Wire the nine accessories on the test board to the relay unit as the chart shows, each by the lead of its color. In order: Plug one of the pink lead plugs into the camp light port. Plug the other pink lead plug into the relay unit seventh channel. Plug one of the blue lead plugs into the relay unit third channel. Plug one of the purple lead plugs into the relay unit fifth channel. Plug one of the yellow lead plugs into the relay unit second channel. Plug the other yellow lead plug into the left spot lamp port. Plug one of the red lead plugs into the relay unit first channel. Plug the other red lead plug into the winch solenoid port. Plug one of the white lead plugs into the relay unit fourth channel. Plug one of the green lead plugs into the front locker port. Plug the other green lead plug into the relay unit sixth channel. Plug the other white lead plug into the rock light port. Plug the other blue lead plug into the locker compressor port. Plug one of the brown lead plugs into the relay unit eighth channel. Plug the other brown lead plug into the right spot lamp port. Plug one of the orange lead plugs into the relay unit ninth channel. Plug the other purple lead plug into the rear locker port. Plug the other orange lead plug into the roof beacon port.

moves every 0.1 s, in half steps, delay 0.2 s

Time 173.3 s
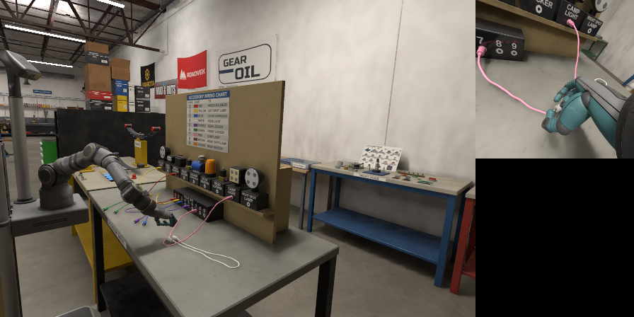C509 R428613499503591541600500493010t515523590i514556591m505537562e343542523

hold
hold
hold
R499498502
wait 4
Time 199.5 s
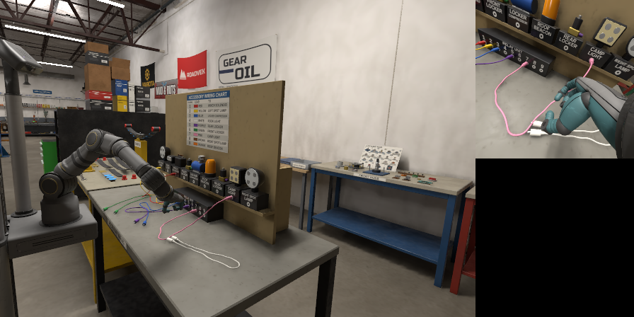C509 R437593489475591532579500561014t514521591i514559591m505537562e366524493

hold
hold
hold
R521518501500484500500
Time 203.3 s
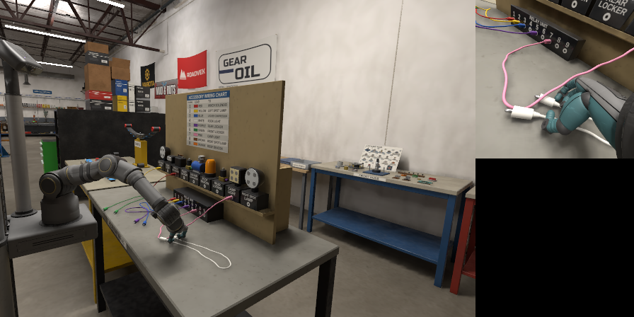C509 R439625492467591523558500582013t514522590i514558591m505537562e379548488

R499502502t500501501i500498500
Rt501504500i501495500
hold
R501502502i500495500
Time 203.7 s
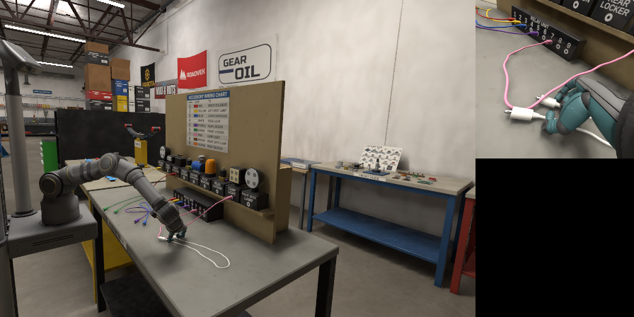C509 R438625492467591523558500582013t514521590i514558591m505537562e379547489

Rt500503500i500495500
hold
Rt500502500i501495500
Rt500503500i501495500
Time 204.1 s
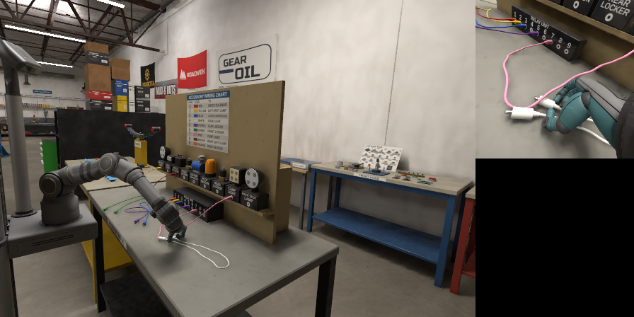C509 R438625492467591523558500582007t515525590i515552591m505536562e379547489

Rt499499501i500499500
Rt500506498i501494497m500500499
Rt501512495i502489493m500500497
Rt501516492i503486491
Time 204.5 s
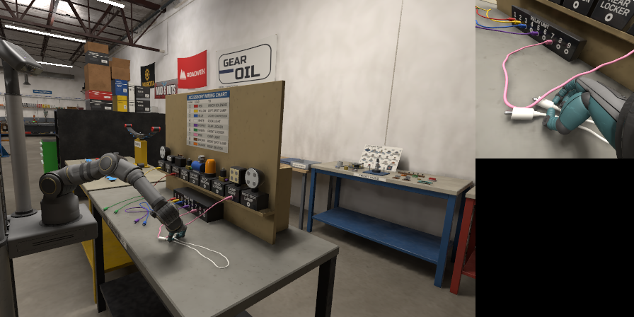C509 R438625492467591523558500582004t515526590i516549592m505536562e379547489

Rm500500497
Ri503485490m500500497
Rt501513494i502488493
Rt501508497i502491496m500500497
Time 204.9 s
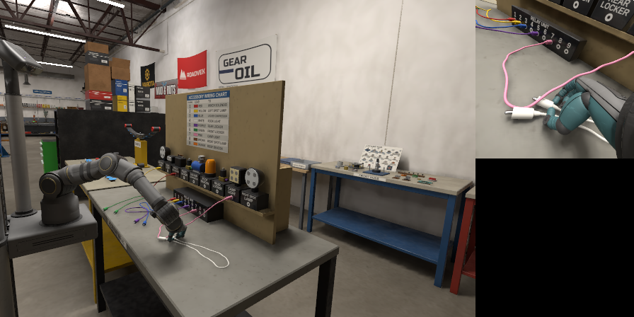C509 R438625492467591523558500582000t515530589i516545590m505537559e379547489

Rt500504499i500495499
Rt500503499i500496499m500500498
Rt500504499m500500498
Ri501495498
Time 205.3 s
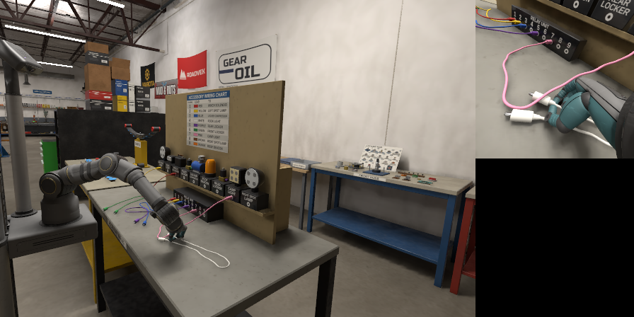C509 R438625492467591523558500582000t515531589i516544590m506537556e379547489

R501498502497500497500t500506498i501494498m500501498
R504494499493500488500i501494497
R505488497484500477500
R509482494477500469500t501507497i502493496
